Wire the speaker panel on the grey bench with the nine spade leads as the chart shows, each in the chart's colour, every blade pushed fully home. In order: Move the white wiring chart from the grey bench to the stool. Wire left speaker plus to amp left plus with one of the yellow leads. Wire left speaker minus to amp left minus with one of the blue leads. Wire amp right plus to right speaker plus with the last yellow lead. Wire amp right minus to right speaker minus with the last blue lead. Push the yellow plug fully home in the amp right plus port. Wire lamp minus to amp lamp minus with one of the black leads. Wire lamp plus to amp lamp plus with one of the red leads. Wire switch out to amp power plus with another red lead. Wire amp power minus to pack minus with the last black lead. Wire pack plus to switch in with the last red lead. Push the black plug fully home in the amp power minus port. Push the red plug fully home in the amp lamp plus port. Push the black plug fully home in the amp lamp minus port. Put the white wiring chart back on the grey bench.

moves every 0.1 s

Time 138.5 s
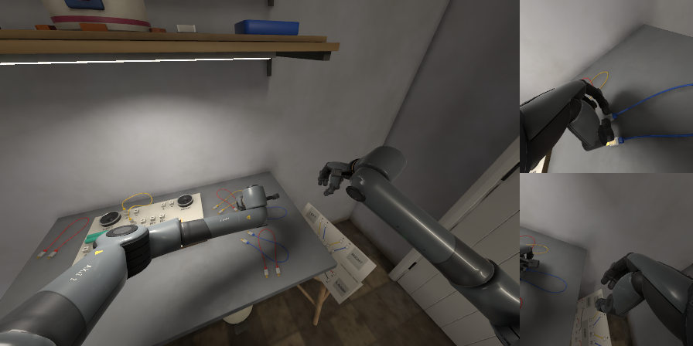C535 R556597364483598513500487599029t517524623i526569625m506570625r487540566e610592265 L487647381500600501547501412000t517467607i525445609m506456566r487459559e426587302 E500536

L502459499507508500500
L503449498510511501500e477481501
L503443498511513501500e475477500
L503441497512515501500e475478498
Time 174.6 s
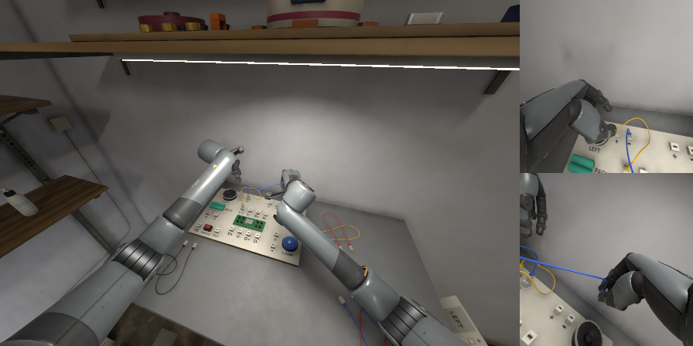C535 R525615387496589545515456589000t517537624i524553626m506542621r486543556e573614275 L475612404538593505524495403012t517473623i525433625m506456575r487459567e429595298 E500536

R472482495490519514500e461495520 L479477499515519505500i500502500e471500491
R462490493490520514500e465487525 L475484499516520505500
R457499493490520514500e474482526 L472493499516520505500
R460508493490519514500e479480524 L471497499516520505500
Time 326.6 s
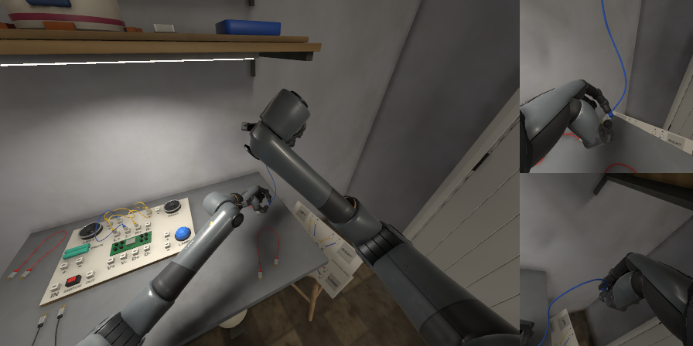C535 R522560374516593534527462589000t516539622i524554626m506547622r486542556e565586302 L508625370569572504483522404011t517473616i525433621m506456567r487458559e426619270 E500536

Lt501537507i504462503m500501507r500502507
Lm500500505
Lt500513498i501492498m500499503r500500503
Rt507524489m500500501
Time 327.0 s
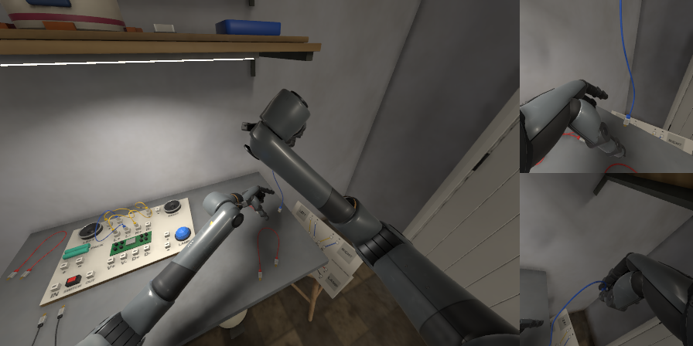C535 R522560374516593534527462589000t516539622i524555626m506547622r486542556e565586302 L508625370569572504483522404067t517509623i529396624m506457574r487460566e426619270 E500536

Lt500504499
hold
hold
hold
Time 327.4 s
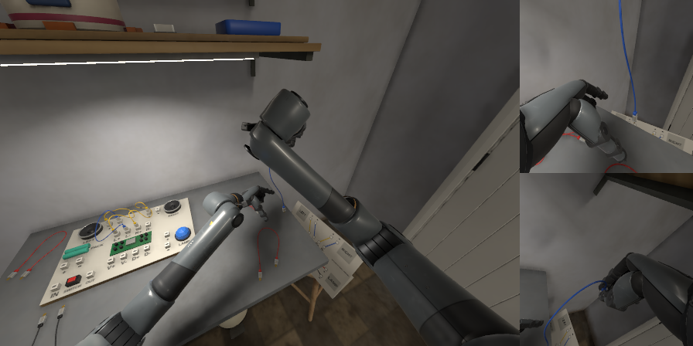C535 R522560374516593534527462589000t517539623i524555626m506547622r486542556e565586302 L508625370569572504483522404070t517513622i529396624m506456575r487460566e426619270 E500536

hold
hold
hold
L497501498501498500500
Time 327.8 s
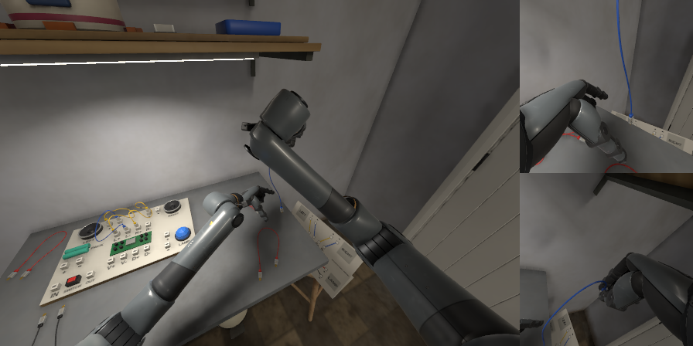C535 R522560374516593534527462589000t517539623i524555626m506547622r486542556e564586302 L508625370569572504483522404070t517513622i529396624m506456575r487460566e426619270 E500536

L493503496503495501500
L488505493505492501500
L483506489507489501500e504515468
L478509486509485502500e511518457
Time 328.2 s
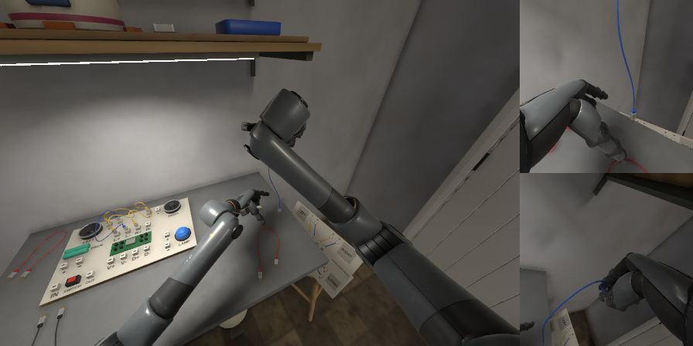C535 R522560374516593534527462589000t517539623i524555626m506547622r486542556e564586302 L503626368567572517493528404070t517513622i529396624m506456575r487460566e427623260 E500536

Rt508524489i498475488m500501500 L476510485511483502500e515516452
L478509486510484502500e515511456
L483508488509487502500e515507464
L488507492506490501500e512504474
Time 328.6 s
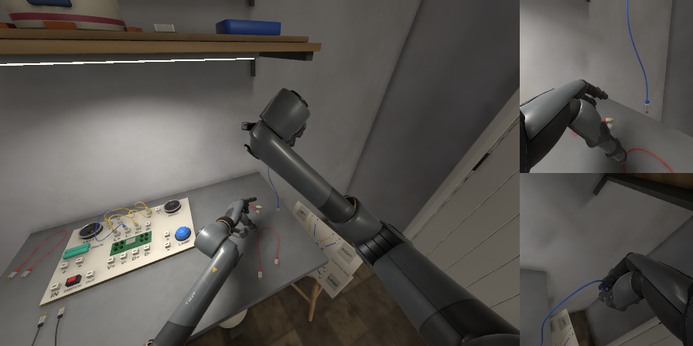C535 R522560374516593534527462589000t517539623i524555626m506547622r486542556e564586303 L494629364559570539512540409070t517513622i529396624m506456575r487460566e433628242 E500536

L492505495504494501500e509502483
L496502497502497500500e505501491
L499501499501499500500
hold
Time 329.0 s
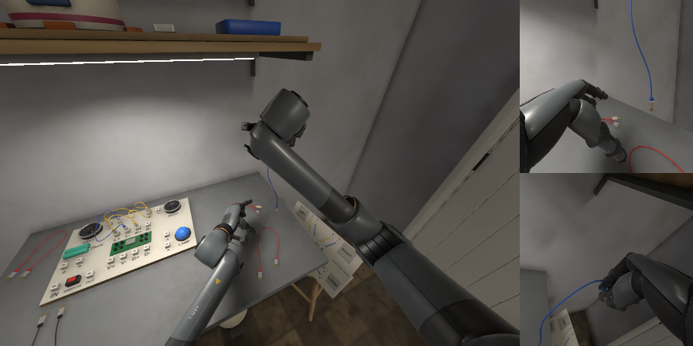C535 R522560374516593534527462589000t517539623i524555626m506547622r486542556e564586302 L491631362555568548519545413070t517513622i529396624m506456575r487460566e435629237 E500536

L500500500
hold
Ri498474487m500501501
hold
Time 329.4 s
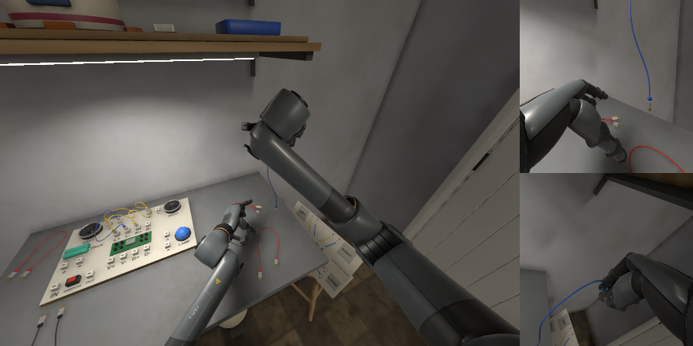C535 R522560374516593534527462589000t517539623i524555626m506547622r486542556e564586302 L491631362555568548519545413070t517513622i529396624m506456575r487460566e435629237 E500536

hold
hold
hold
hold
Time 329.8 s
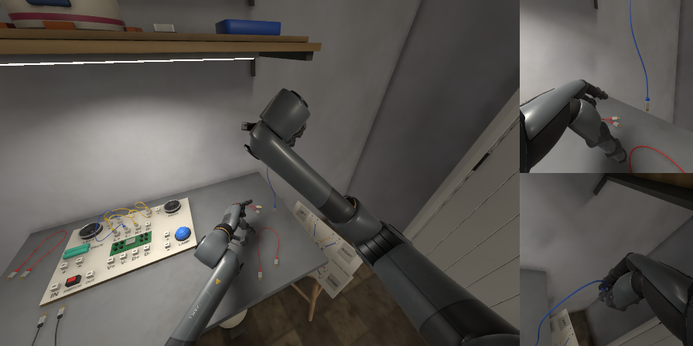C535 R522560374516593534527462589000t517539623i524554626m506548622r486542556e564586302 L491631362555568548519545413070t517513622i529396624m506456575r487460566e435629237 E500536

hold
hold
hold
hold
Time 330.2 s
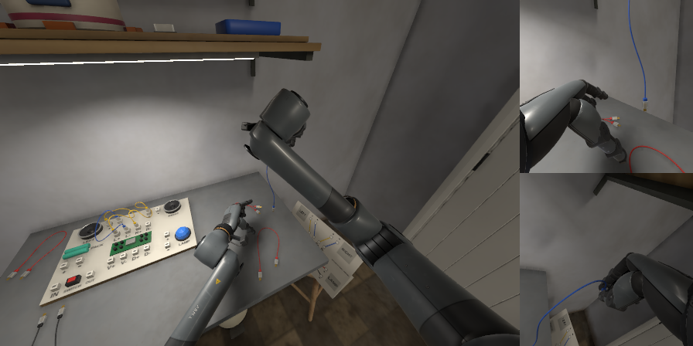C535 R522560374516593534527462589000t517539623i524554626m506548622r486542556e564586302 L491631362555568548519545413070t517513622i529396624m506456575r487460566e435629237 E500536

hold
hold
Ri498475488m500502502
hold
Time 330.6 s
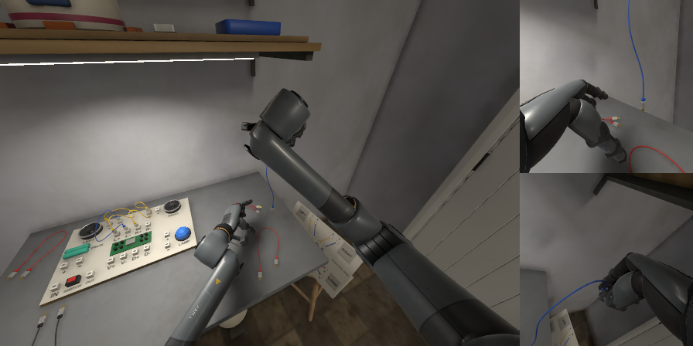C535 R522560374516593534527462589000t517539623i524554626m506548622r486542556e564586302 L491631362555568548519545413070t517513622i529396624m506456575r487460566e435629237 E500536

hold
hold
hold
hold
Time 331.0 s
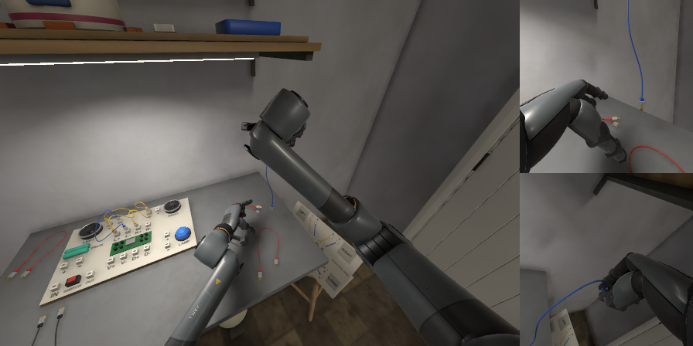C535 R522560374516593534527462589000t517539623i524555626m506548623r486542556e564586302 L491631362555568548519545413070t517513622i529396624m506456575r487460566e435629237 E500536

hold
hold
hold
hold
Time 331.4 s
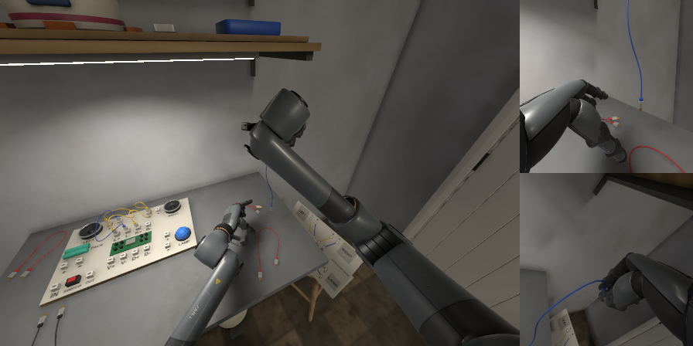C535 R522560374516593534527462589000t517539623i524555626m506548623r486542556e564586302 L491631362555568548519545413070t517513622i529396624m506456575r487460566e435629237 E500536

Rt508523490i498474487m500501500
hold
hold
hold
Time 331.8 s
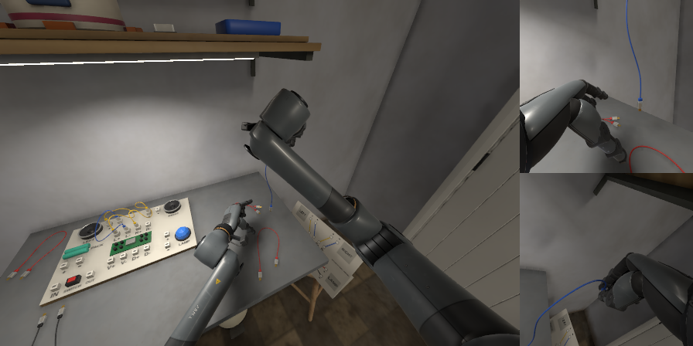C535 R522560374516593534527462589000t518539623i524554626m506548623r486542556e564586302 L491631362555568548519545413070t517513622i529396624m506456575r487460566e435629237 E500536

hold
hold
hold
hold
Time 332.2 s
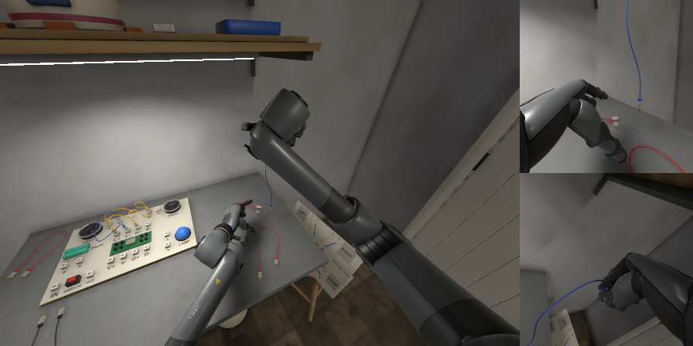C535 R522560374516593534527462589000t518539623i524554626m506548623r486542556e564586302 L491631362555568548519545413070t517513622i529396624m506456575r487460566e435629237 E500536

L502499502497499500500t500499501i500502501
L504497504494497501500t499493502i499507501e499499513
L507495508489495503500t500489502i499511501e495497526
L509494511484492505500t500486501i499511500e493494540
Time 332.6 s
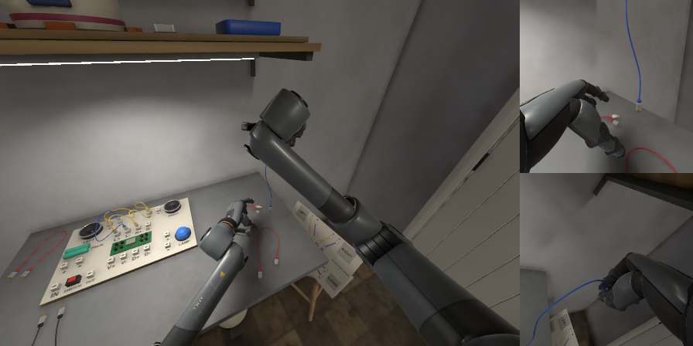C535 R522560374516592535527462589000t518539623i524554626m506548623r486542556e564586303 L492630364552574543522538410060t517507624i528404626m506456575r487460566e434628243 E500536

L512492514480490506500t500488500i499510499e497490552
L514491515478489506500t500490499i499509499e503484560
L516492514478490506500t500489500i499511500e507479559
L517493511481492506500t500487500i499513500e508476554
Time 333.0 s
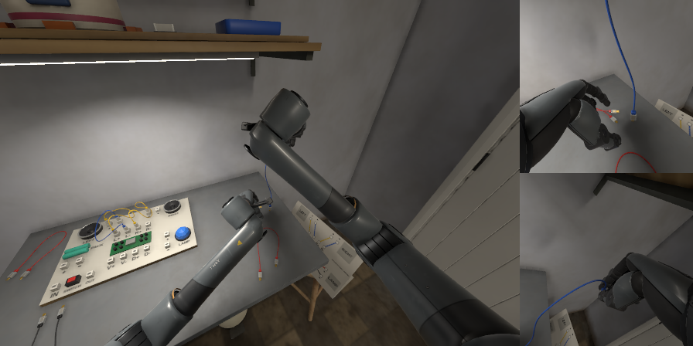C535 R522560374516592534527462589000t518539623i524554626m506548623r486542556e564586302 L499628370538590523535509407036t517490624i527419625m506456575r487460566e435622267 E500536

Rt506523490m500502501 L519494507486494504500t500488500i499512500e508478542
L520496504491496503500t500491500e508481531
L519498501495498501500t500493500i500505500e505485521
L517499499t500503500e500489515
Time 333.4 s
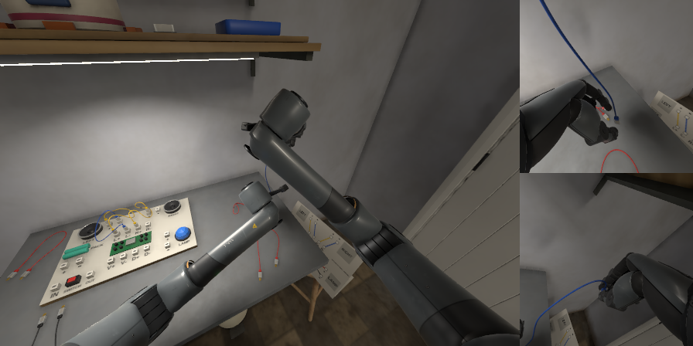C535 R522560374516593534527462589000t517539623i524554626m506548623r486542556e564586302 L507627371534593514540499408019t517479624i526430625m506456575r487460566e438614281 E500536

L513500499t500498499i499508499m500500497r500500498e498492511
L508500499t500497500i500501500m500501500r500500501e498494508
L504500500t500496500i500501500m500501500r500500501
Lt500493499i500504499m500500498r500500498
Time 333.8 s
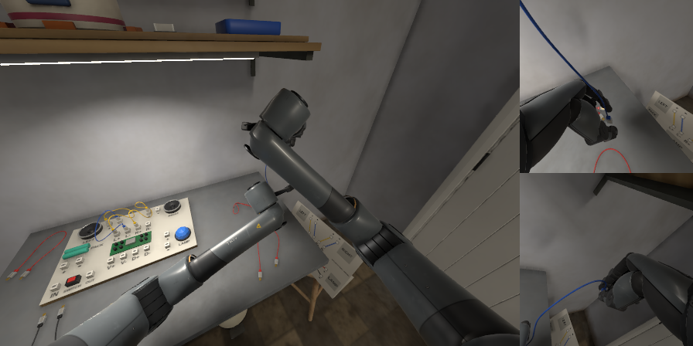C535 R522560374516593534527462589000t517539623i524554626m506548623r486542556e564586302 L510627371534593514540499408015t517477623i525433625m506457574r487460567e438611284 E500536

L500500500500500500500t499500500i500499500m500499501r500501500
Lt499500500r500500501
Lt500502501m500500502
hold
hold
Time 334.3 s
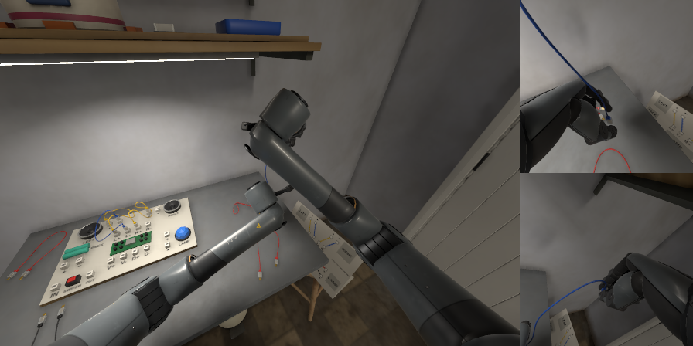C535 R522560374516593534527462589000t517539623i524554626m506548623r486542556e564586302 L510627371534593514540499408016t517476624i525432625m506456575r487460567e438611285 E500536

L498500499
L496500499
hold
hold
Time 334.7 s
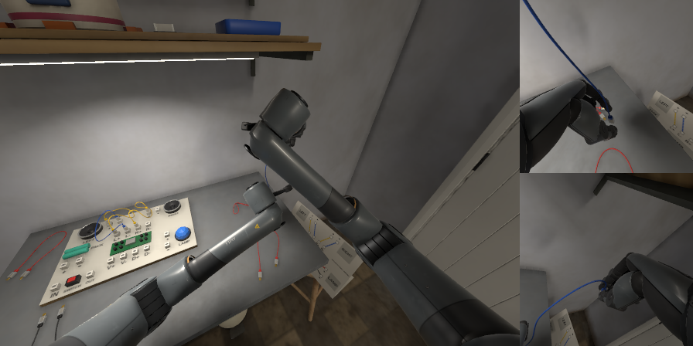C535 R522560374516593534527462589000t517539623i524554626m506548623r486542556e564586302 L509627371534593514540499408016t517476624i525432625m506456575r487460567e437611284 E500536

hold
Lt500495500i500502501
Lt500493500i500504501
Li500505500
Lt500494500i499507500
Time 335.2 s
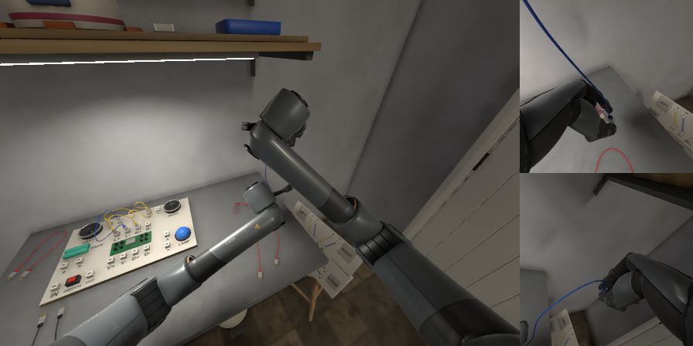C535 R522560374516593534527462589000t517539623i524554626m506548623r486542556e564586302 L509627371534593514540499408008t517471624i525435625m506456575r487460567e437611284 E500536

Lt500495500i499507500
Lt500495500i499507500
Lt500495499i499508499
Lt500495499i499507499
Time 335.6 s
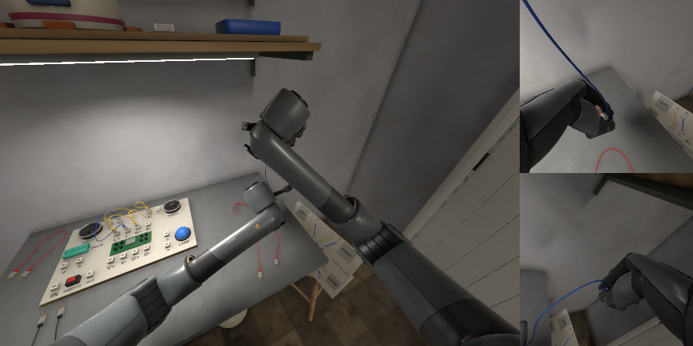C535 R522560374516593534527462589000t517539623i524554626m506548623r486542556e564586302 L509627371534593514540499408000t517465624i524444626m506456575r487460567e437611284 E500536

Lt500498500
Lt501493498i499508497m500500499r500500499
Lt502485495i499514494m500500497r500500497
Lt503480492i499517491
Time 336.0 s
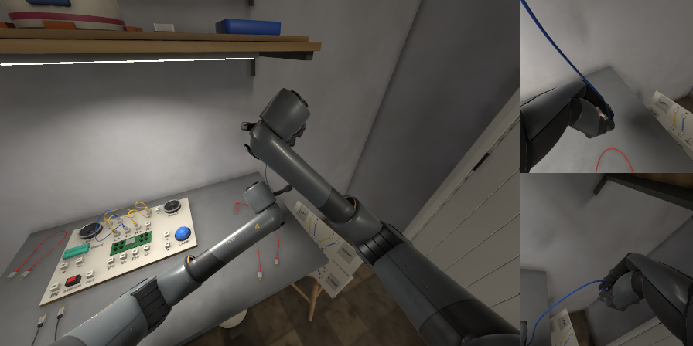C535 R522560374516593534527462589000t517539623i524554626m506548623r486542556e564586302 L509627371534593514540499408000t516464624i524447625m506456574r487460566e437611284 E500536

Lt503482493m500500497r500500497
Lt504482493i498518492m500500497r500500497
Lt505483494m500500497r500500497
Lm500500497r500500497
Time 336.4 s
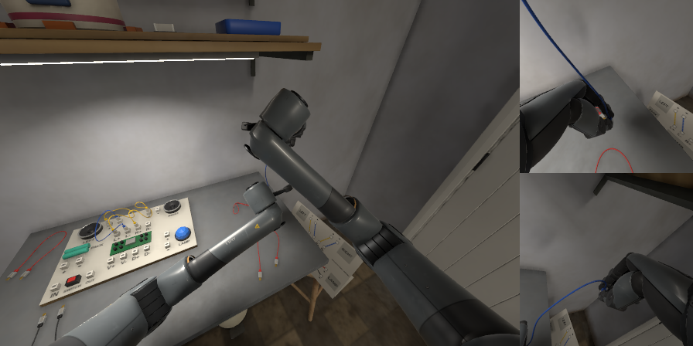C535 R522560374516593534527462589000t517539623i524554626m506548623r486542556e564586302 L509627371534593514540499408000t514462623i524447625m506456570r487459562e437611284 E500536

hold
Lt506482494m500500497r500500497
R500501500500499500500 L499499500
R501503501500497500500 L494496501t507482494m500500497r500499498
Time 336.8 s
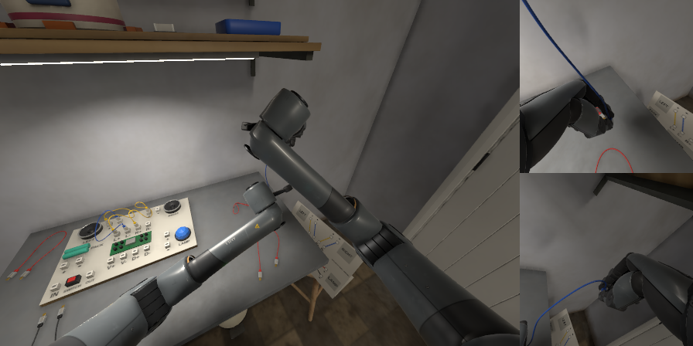C535 R522560374516593534527462589000t517539623i524554626m506548623r486542556e565586302 L509627371534593514540499408000t514462623i524447625m506456567r487459559e437611284 E500536

R502507501501494501500 L488492503
R504513502503489501500 L478485505499499500500
R506519504505484502500 L469478507498499499500m500499498r500499499
R508524506505479502500 L464472509497499499500
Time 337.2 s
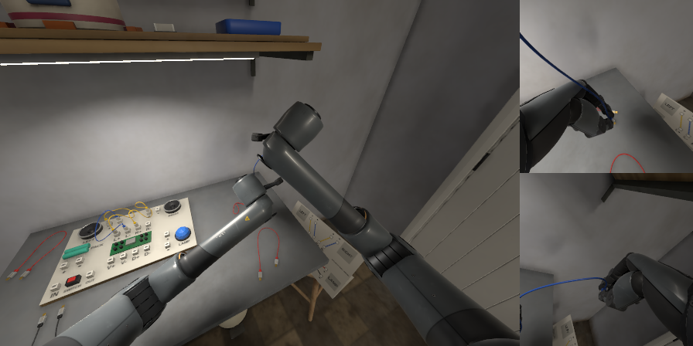C535 R524566376509591540513459590000t517539623i524554626m506549623r486542556e571593297 L500621373534593513541497409000t515462623i524447625m506456564r487458557e433610284 E500536

R509529506506477502500 L461468512497498499500e484488509
R509534508506479502500 L469463514497498499500e490484515
R510538509504483502500 L480460515497498498500e499481519
R510539510503487502500 L492459515497498498500t504482493i498519491r500499499e507478522
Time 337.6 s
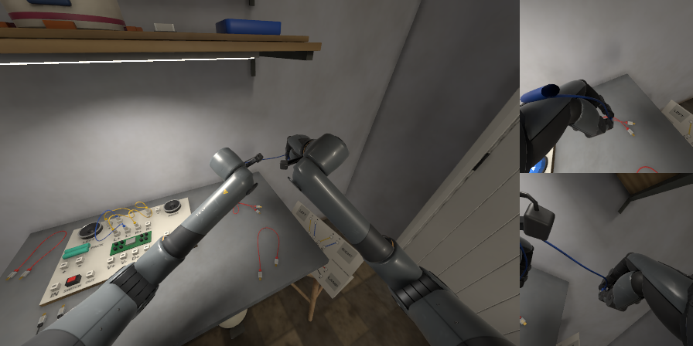C535 R527580379493588547486453587000t517539623i524554626m506549623r486542556e583603283 L487605379536593510543492410000t515462623i524447625m506455563r487458557e429604290 E500536

R510535509503492502500 L501463513497498499500e511477522
R507528507502495501500 L504472509497498500500
R505519505 L504482506
R502509502500499500500 L502491503
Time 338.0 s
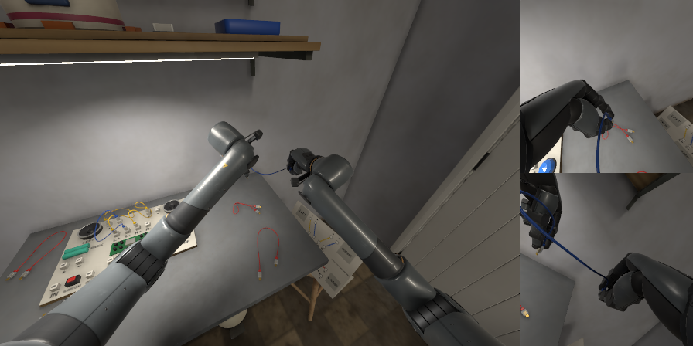C535 R530592383488587549480450584000t517539623i524554626m506549623r486542556e586607276 L487593383536593507545489412000t513462623i524448625m506455563r486457556e433596298 E500536

L500497501500500499500
hold
R500500500
hold
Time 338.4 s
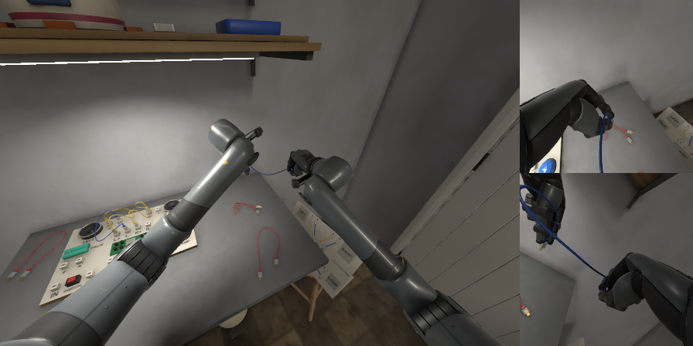C535 R530592383488587548479450584000t517539623i524554626m506549623r486542556e587608276 L488592383537593507545488412000t513462623i524448625m506455563r486457556e434595298 E500536

hold
hold
hold
B501500504
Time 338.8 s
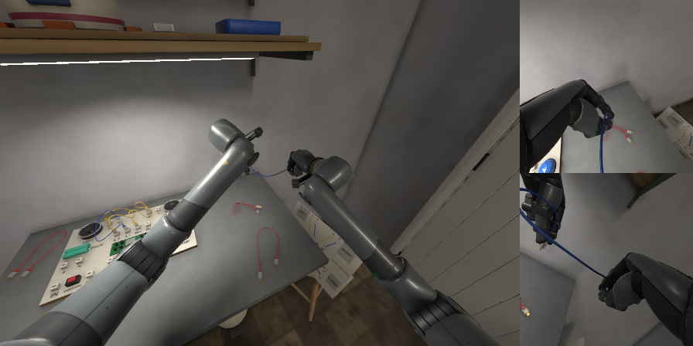C535 R530592383488587548479450584000t517539623i524554626m506549623r486542556e587608276 L488592383537593507545488412000t513462623i524448625m506455563r486457556e433596298 E500536

B504500514
B507500529
R497500501 L498501501 B510500542
L496501501 B512501553
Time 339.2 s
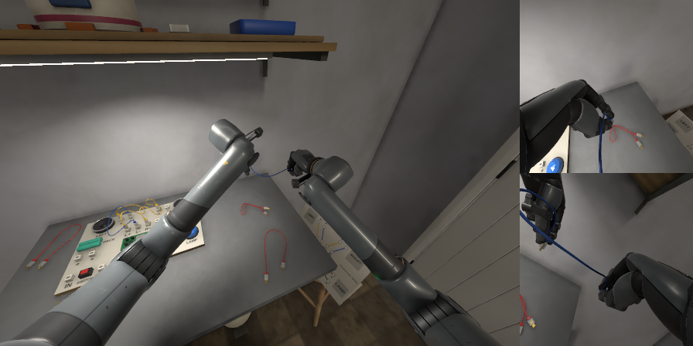C535 R530592383487587549479450584000t517539623i524554626m506549623r486542556e586608276 L488592383537593507545489412000t513462623i524448625m506455563r486457556e433596298 E500536

R497500501 B514501562
L498500500 B516501569
R499500500t507522491i498475488m500501501 L499500499500499500500 B518501573
R499500500 B519501577
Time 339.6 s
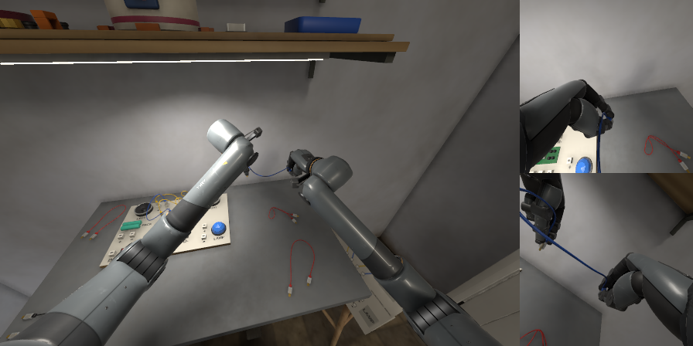C535 R530592383488587548479450584000t517539623i524554626m506549623r486542556e586608276 L487592383537593507546488412000t513461623i524448625m506455563r486457556e433596298 E500536

B519501577
B518501575
B517501571
B515501564
